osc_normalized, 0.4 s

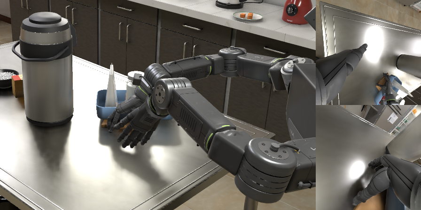R 579 -322 13, 1 10 -99, 100 2 1, 81, tips 14 -10 103, 18 88 104, 4 89 105, -11 90 102, -23 88 86. L 563 -24 223, 17 -96 -20, -39 -25 88, 24, tips 47 -87 62, 22 -119 83, 4 -129 85, -15 -122 82, -34 -103 71. Camera 601 1145 786, -8 -90 -42, -100 6 5

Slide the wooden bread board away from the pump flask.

[0.014, -0.085, 0.000, 0.000, 0.000, 0.000, -1.00, -0.010, -0.002, -0.005, 0.000, 0.000, 0.000, 0.000, 0.000, 0.000, 0.003, -0.008, 0.006, 0.000, 0.000, 0.000, 0.000, 0.000, 0.000, 0.000, 0.000, 0.000, 0.40, 0.000, 0.000, 0.000, 0.000, 0.000, 0.000, 0.000, 0.000, 0.000, 0.000, 0.000, 0.000, 0.000, 0.000, 0.000]
